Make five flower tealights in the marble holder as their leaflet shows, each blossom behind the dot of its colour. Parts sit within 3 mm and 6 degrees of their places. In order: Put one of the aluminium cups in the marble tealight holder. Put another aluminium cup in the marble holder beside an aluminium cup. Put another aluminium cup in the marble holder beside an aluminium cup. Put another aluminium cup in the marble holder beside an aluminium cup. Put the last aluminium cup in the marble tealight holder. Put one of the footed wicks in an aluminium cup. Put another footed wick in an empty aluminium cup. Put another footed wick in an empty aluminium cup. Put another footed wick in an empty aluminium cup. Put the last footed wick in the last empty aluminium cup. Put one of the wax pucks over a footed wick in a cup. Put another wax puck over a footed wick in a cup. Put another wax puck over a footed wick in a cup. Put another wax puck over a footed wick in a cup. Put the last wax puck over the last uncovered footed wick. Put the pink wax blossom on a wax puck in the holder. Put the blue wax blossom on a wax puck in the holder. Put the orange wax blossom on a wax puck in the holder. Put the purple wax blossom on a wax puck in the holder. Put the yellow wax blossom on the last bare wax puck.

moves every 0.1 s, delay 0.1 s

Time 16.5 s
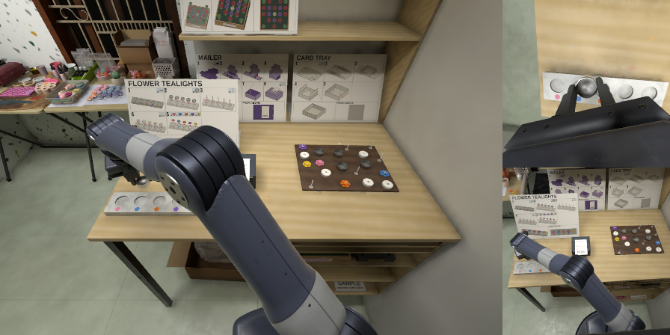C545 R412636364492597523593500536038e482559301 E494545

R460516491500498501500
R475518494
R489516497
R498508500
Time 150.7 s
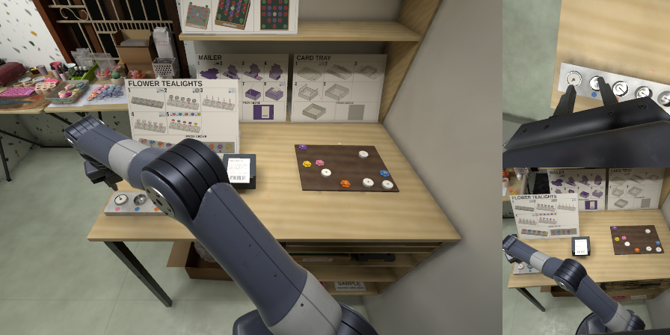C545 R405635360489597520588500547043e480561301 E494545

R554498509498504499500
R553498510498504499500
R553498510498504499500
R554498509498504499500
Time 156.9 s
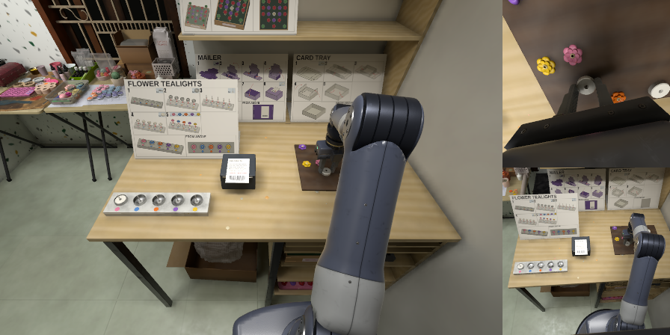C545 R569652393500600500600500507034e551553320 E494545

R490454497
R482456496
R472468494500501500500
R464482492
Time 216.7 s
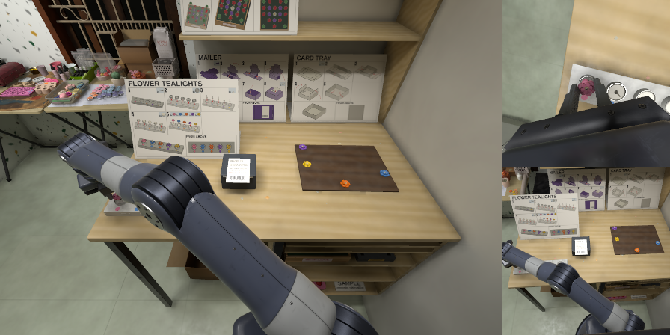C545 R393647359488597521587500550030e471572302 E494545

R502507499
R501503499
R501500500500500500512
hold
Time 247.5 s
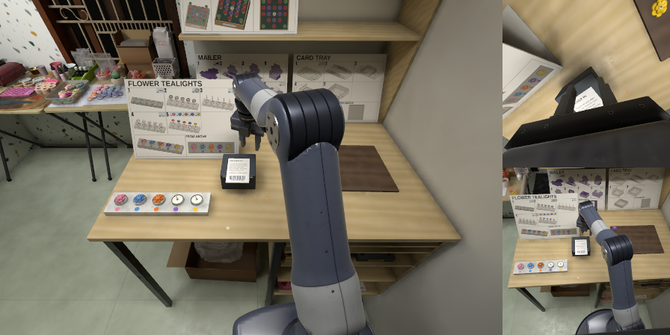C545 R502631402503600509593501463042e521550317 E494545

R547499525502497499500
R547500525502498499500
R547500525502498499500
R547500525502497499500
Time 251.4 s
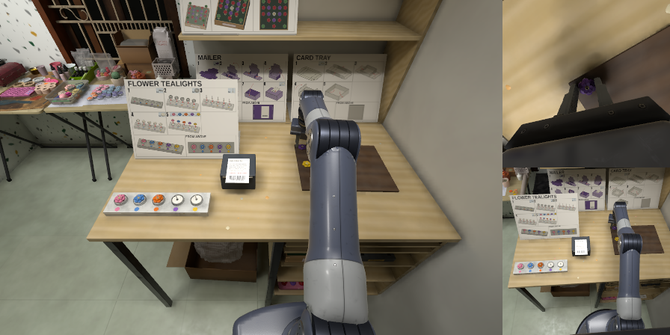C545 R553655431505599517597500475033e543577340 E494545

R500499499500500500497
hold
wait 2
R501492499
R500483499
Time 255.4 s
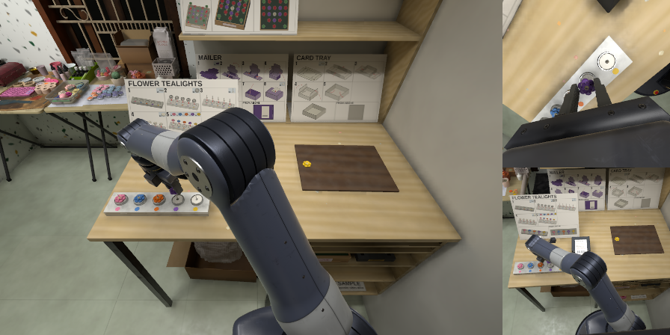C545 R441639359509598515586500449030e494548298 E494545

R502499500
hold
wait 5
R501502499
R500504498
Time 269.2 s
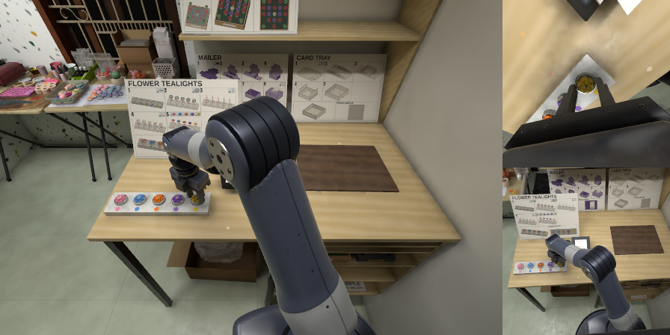C545 R456650358500600500586500449041e501546302 E494545

R501499500
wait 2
R501493499
R500486499
R497476500500497500500
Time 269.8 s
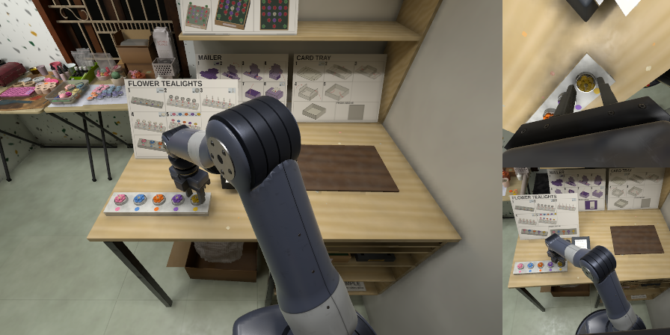C545 R456648358500600500586500449042e502546302 E494545

R494469501500494500527
R489467501500489500500
R485468500499486500500
R481470501500484500500
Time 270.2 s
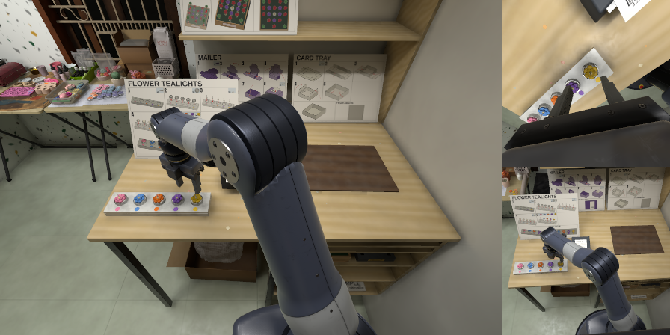C545 R451635358500600500592500460060e503544299 E494545

R479472502500483500500
R477474501500484500500
R478476501500485500500
R483483501500490500500
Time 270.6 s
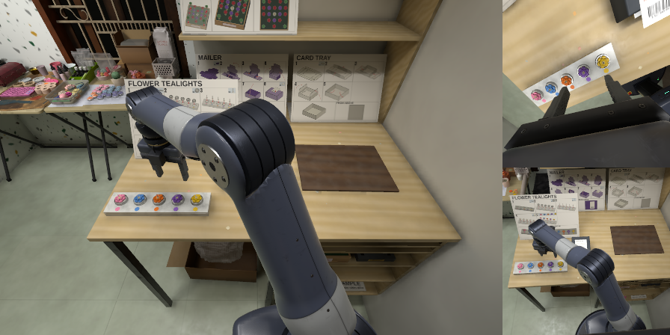C545 R442623359500600500599500484069e499545299 E494545

R489491501
R495497500
R499498500500500501500
R501499499
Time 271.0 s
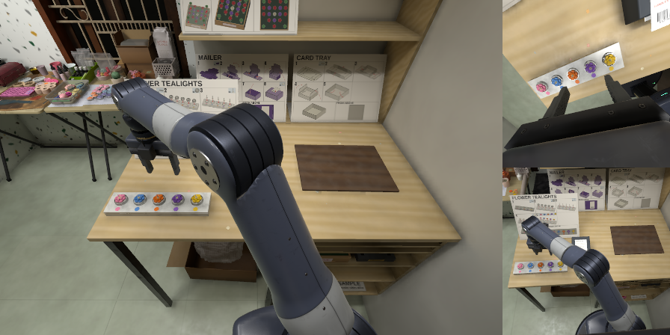C545 R437620359500600500599500490069e496548300 E494545

hold
hold
hold
hold
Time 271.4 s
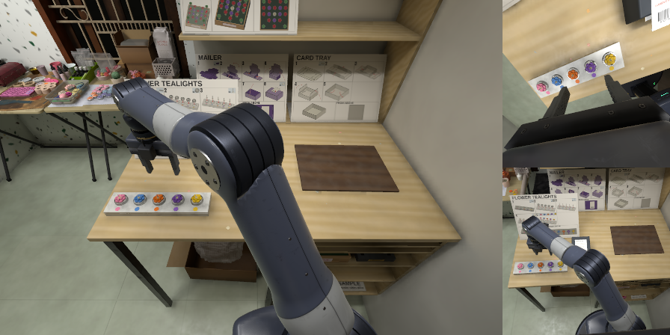C545 R437620359500600500600500490069e496548300 E494545

hold
hold
hold
hold
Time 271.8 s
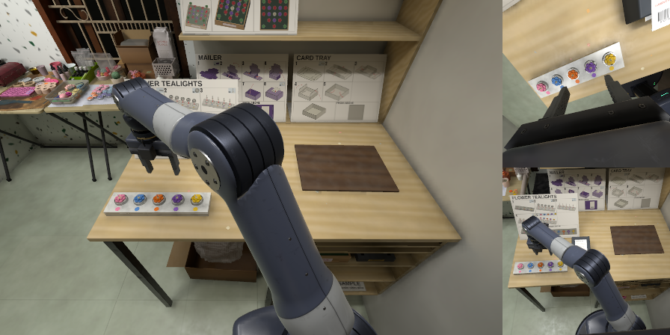C545 R437620359500600500600500490069e496548300 E494545

done
